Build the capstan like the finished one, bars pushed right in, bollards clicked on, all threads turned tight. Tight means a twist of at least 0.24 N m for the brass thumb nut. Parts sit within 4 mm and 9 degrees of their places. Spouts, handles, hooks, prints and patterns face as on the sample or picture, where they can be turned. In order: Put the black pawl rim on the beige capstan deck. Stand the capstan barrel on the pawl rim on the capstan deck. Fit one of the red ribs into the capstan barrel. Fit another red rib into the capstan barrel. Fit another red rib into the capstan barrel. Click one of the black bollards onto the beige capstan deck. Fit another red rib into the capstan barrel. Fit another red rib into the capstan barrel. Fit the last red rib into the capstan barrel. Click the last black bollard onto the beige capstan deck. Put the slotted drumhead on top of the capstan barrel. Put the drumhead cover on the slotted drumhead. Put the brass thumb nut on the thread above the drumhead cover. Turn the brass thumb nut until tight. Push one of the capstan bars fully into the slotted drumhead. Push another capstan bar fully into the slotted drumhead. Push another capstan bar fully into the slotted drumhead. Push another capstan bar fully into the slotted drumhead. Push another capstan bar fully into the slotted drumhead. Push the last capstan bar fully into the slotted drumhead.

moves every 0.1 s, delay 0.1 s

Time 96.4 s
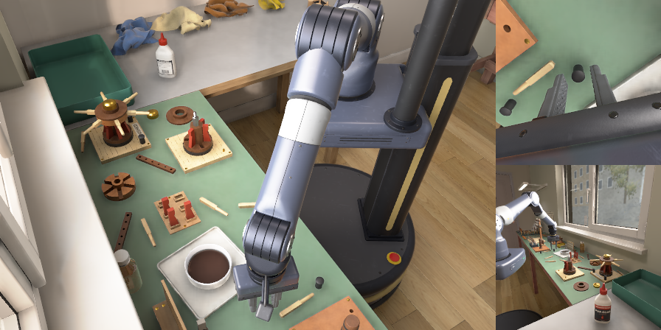C545 R510703353500600500403500477033e533591414

R501504501
hold
hold
R500499501
R500499501500500500467
hold
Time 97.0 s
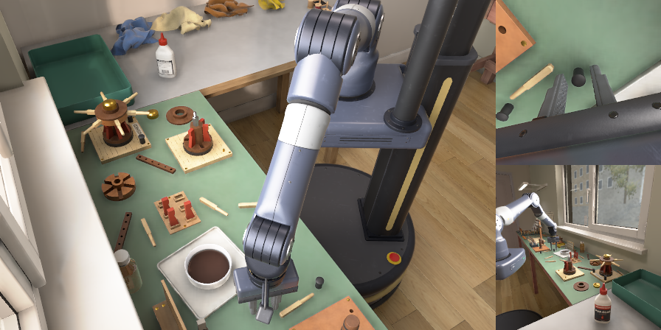C545 R510704353500600500403500477028e533591414

hold
hold
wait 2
R500498501
R500494501
R499488504
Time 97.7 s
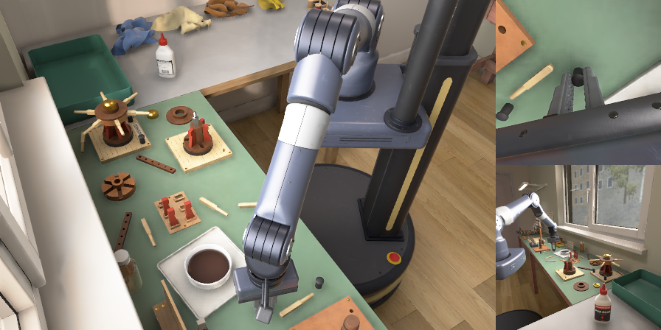C545 R510704353500600500403500477016e533591414

R497481515
R493476528
R490474539
R489474545
R488474549
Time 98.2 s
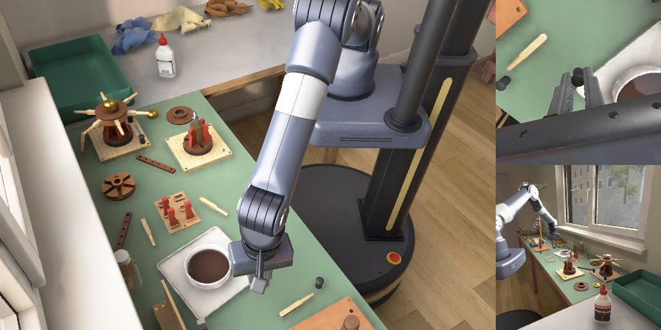C545 R506693366500600500403500477016e531574425

R488475550
R487476550
R487477550
R487479552
R487480551
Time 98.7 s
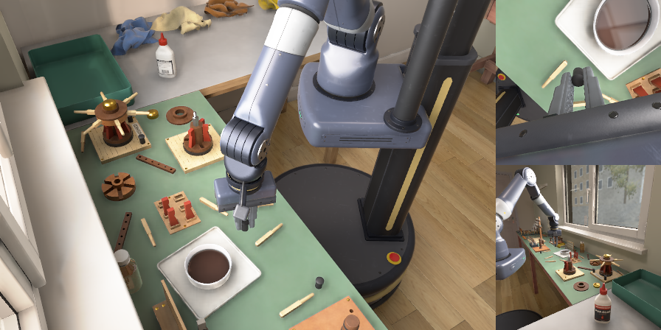C545 R499680393500600500403500477016e529557443

R487481551
R487482552
R487483553
R487485553
R487487553
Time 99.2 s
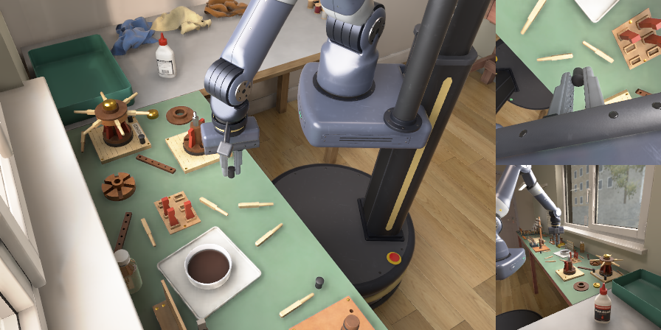C545 R491670421500600499403500477016e530546461

R486488553
R486491554
R486493555
R486497554
R486500555
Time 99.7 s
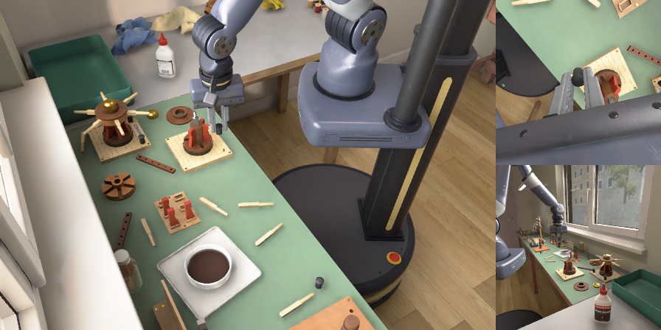C545 R484666446500600499403500477016e530542474

R486506554
R486512554
R487521549
R488529544
R491539536
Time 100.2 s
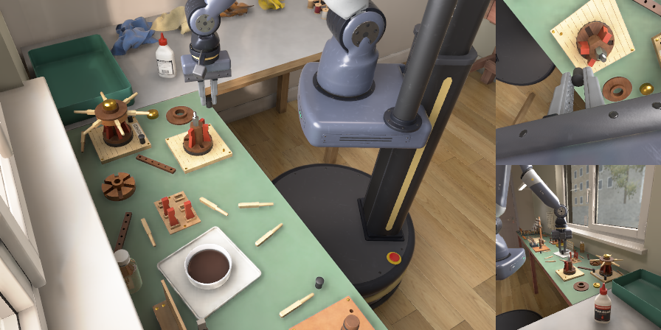C545 R475672477500600499403500477016e520545487

R493545527
R495545516
R498540507
R500529502
R500517501
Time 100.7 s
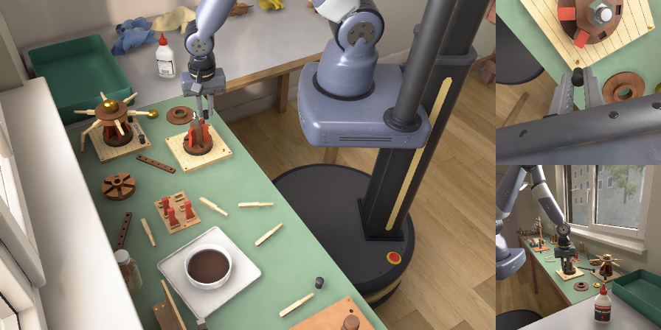C545 R472694487500600500403500477016e502558490

R501508500
R501502500
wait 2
R500500500
R501502500
R501504501
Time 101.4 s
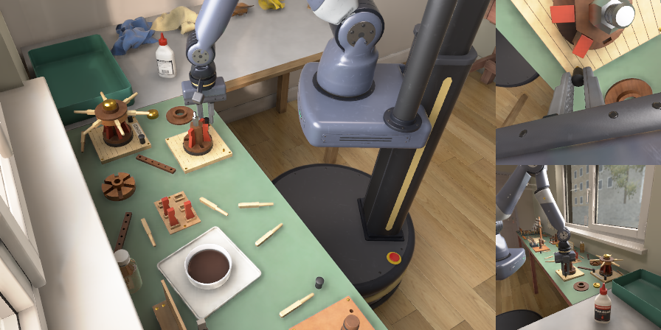C545 R472698487500600500403500477016e500559489

R501504501
R500505500
R500506500
R500507501
R500507501
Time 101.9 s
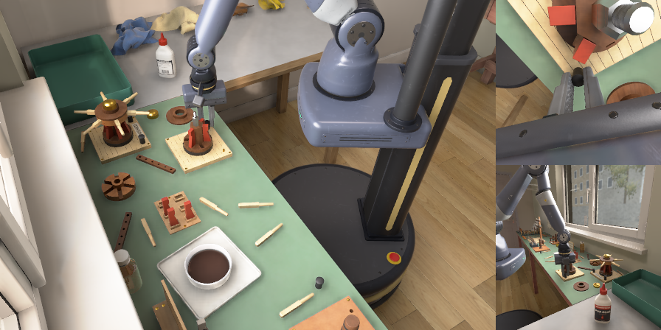C545 R472700487500600500403500477016e498561489

R500509501
R500511501
R500512501
hold
R500509501
R500505501
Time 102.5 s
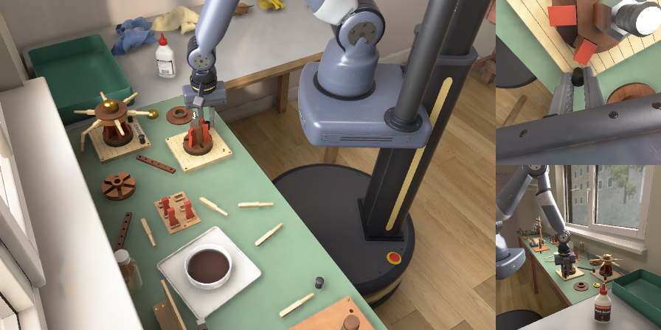C545 R473701487500600500403500477016e498562489

R500501501
R500498501
hold
hold
R500497501501500500514
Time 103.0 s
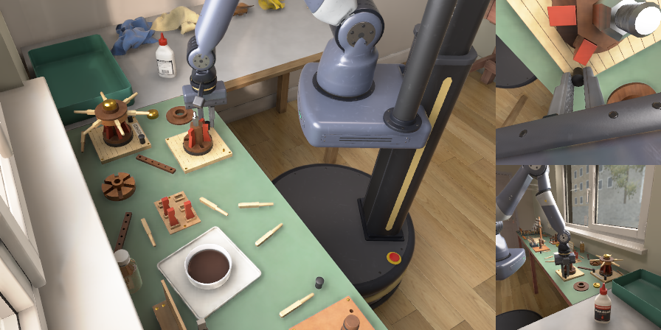C545 R473701487500600500403500477016e498561489

hold
hold
hold
hold
R500495500
R500489500
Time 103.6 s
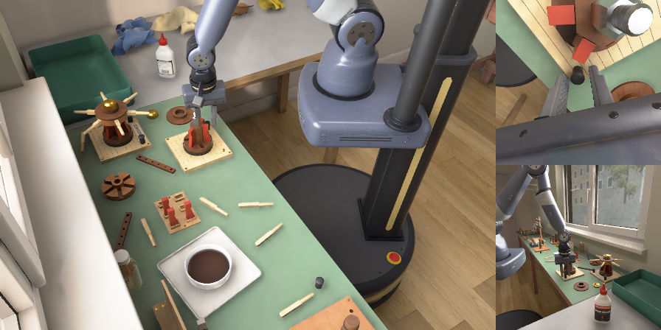C545 R472700487500600501403500477030e498561489

R501480500500496501500
R501474500500492500500
R500468499499487500500
R499465497499484500500
R500465495500482500500
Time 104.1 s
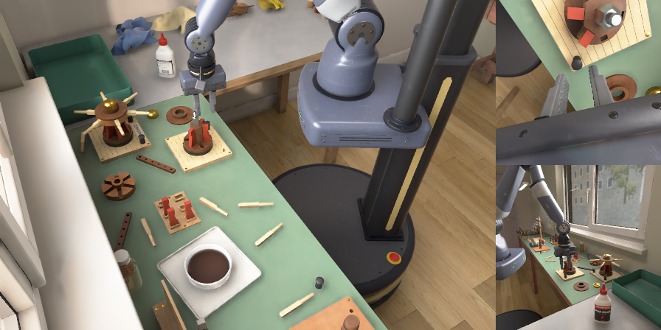C545 R472687487499600500407499463030e507553490

R499465491500482500500
R497466487500482500500
R496468484500482500500
R495473479500482500500
R494477474500482500500
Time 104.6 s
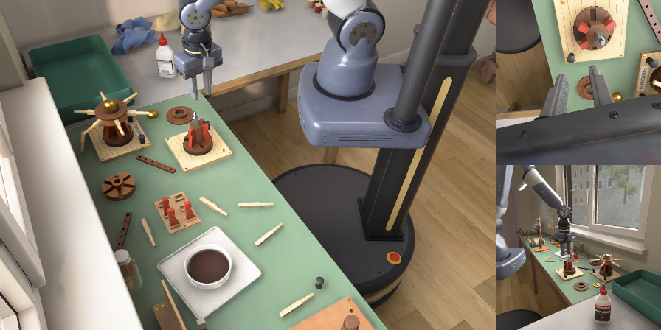C545 R471669480499600500425499434030e521544488

R493483470500482499500
R493489468500482499500
R492494467500482500500
R492499465499482500500
R492503465499482500500
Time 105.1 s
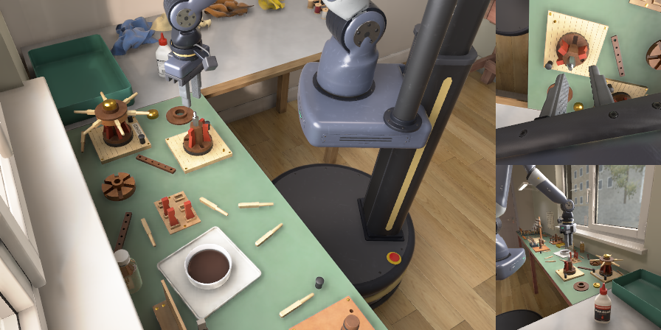C545 R466662461500600500455500411030e523544480

R492506466499482500500
R492508467500482500500
R492511467500482500500
R492512468499482500500
R492514468499482500500
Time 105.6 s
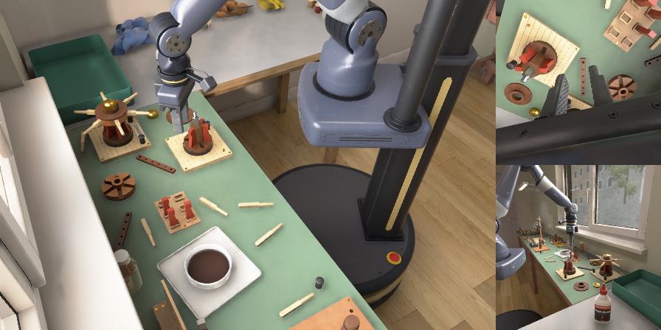C545 R462667442500600500488500401030e516550470

R493515469500482500500
R494516469500482500500
R493517470499482500500
R493518471499482501500
R493519471499482501500
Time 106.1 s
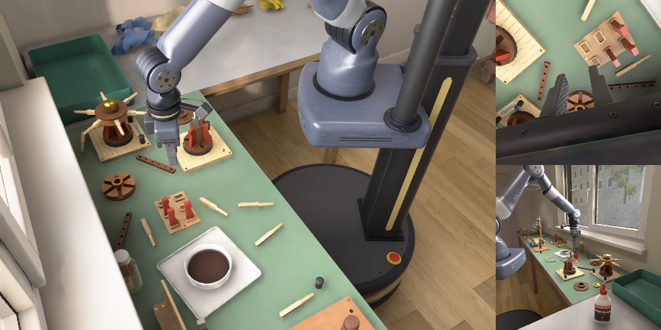C545 R459675427500600500518500402030e511558461

R494519473500482500500
R495518477500484500500
R496516481499487500500
R497511488499491500500
R499507494500495500500
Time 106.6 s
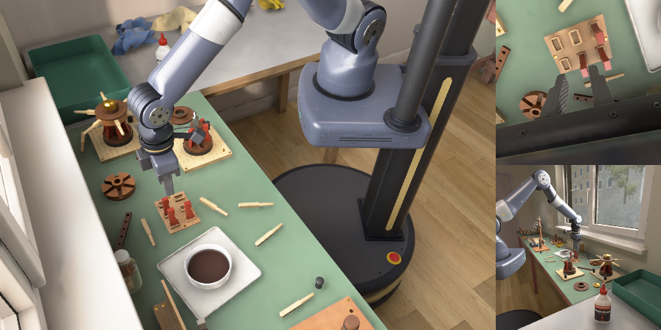C545 R456686413501600500547499412030e505570450

R500502498500498501500
hold
hold
hold
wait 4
R502505501500500500488
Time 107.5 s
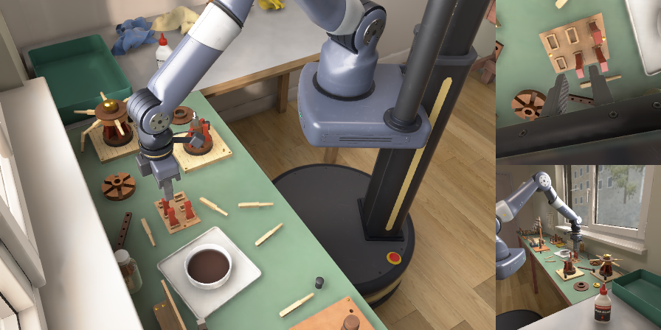C545 R456687412500600500549500413030e505570450

R502512500
R501517500
R500518500
R501515501
R501510501
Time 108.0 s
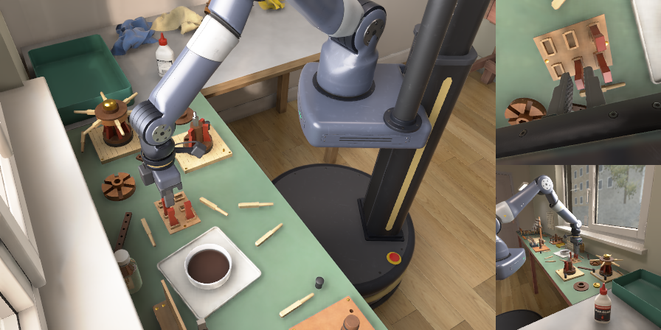C545 R456695412500600500549500413018e502575448

hold
hold
hold
R501499501500500500482
hold
hold
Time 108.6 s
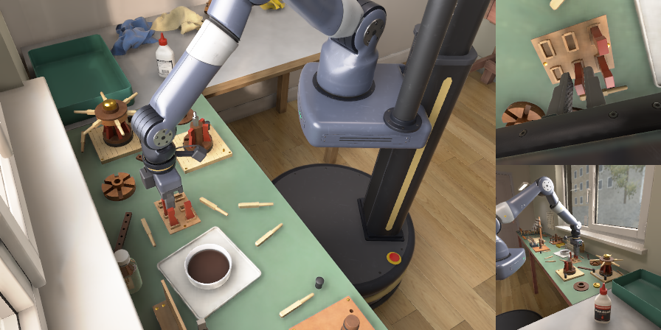C545 R456696412500600500549500413012e502576447

hold
hold
hold
R501497500
R501491500
R501486502500502500500
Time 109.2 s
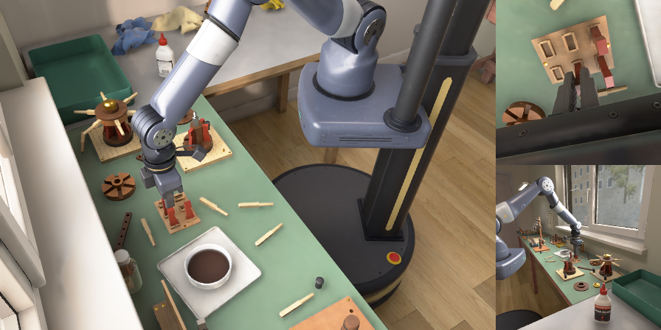C545 R456695412500600500549500413008e503575448

R502484505500507500500
R504485510500512500500
R506487515501515500500
R508489518502518501500
R509491520502518501500
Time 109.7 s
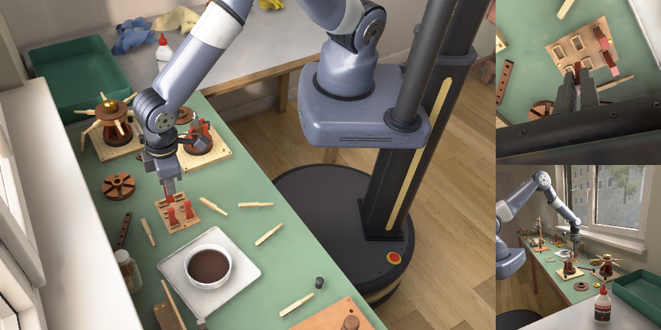C545 R458688417500600501531501405008e505569451

R508492521501518500500
R508493521501518500500
R509494521502519500500
R509495521502519500500
R509496521501518499500
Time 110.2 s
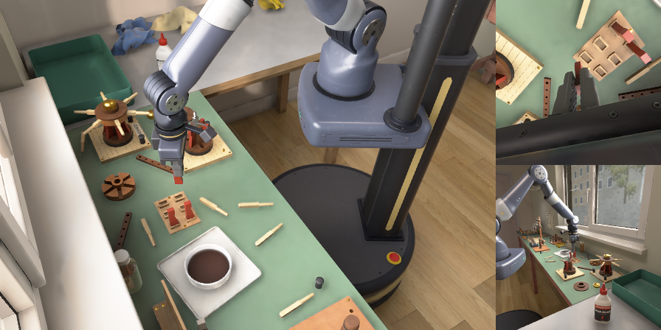C545 R462685428500600504496504400008e508563456

R509495521501518499500
R509496522502518500500
R509496522502518500500
R509497521501518499500
R509497521501519499500
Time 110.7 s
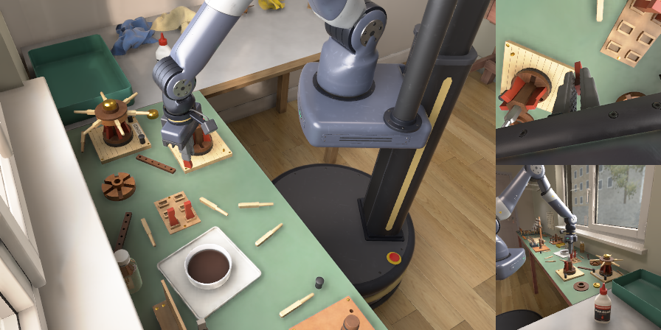C545 R466683439503600506463507407008e510558462

R509498522502519499500
R508499522502518499500
R508499522501518499500
R508499522501518499500
R507501521501518499500
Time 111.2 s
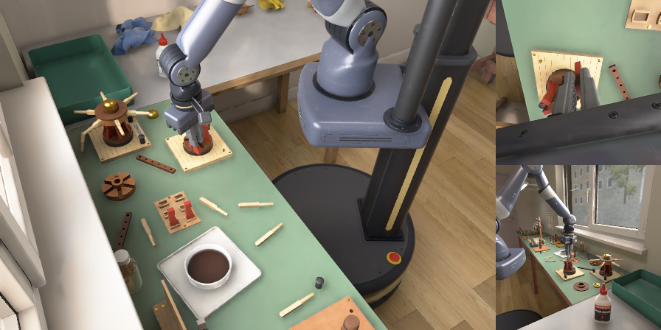C545 R470682451507600507433510426008e510555468

R506503521501518499500
R504505519501516499500
R501507516501512500500
R498509512500507500500
R497509508
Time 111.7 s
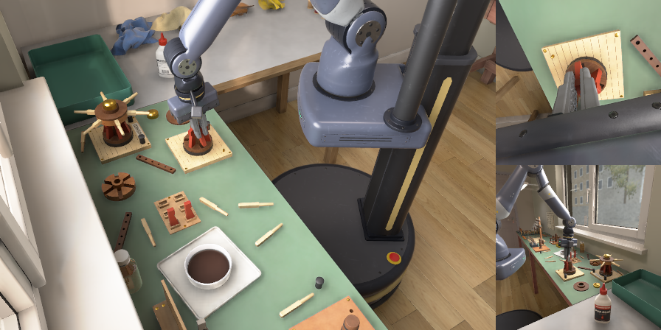C545 R472686461510599506415512449008e507556473

R498507505
R499502503
hold
hold
hold
R500501501500501500500
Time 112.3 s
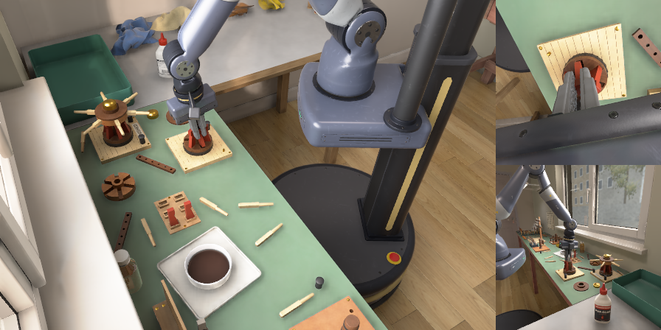C545 R471688462510599506415512449008e506557474

R500502501500502500500
R500502501500502500500
R500502501
R499501500500503500500
R499501499500505500500
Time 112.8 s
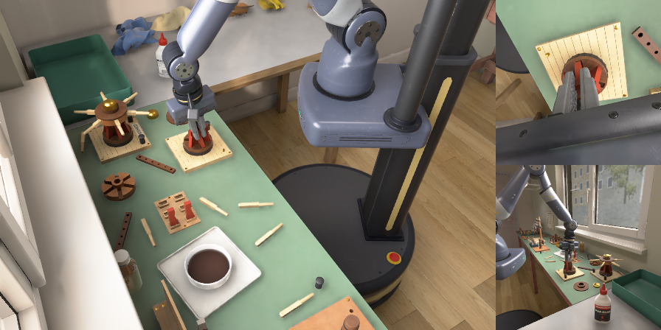C545 R470689462511599506413512452008e505558473

R499501499500506500500
R499500500500506501500
R500500501498504504500
R502501502496501507500
R504501502496496507500
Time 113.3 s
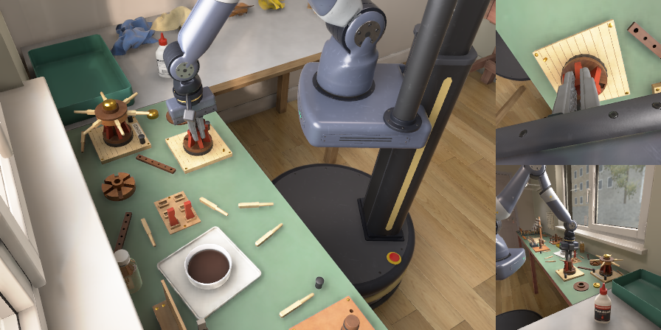C545 R470689462508600503409508459008e505558474

R505502502497494506500
R504502502498495504500
R502502501499497501500
R501501501
hold
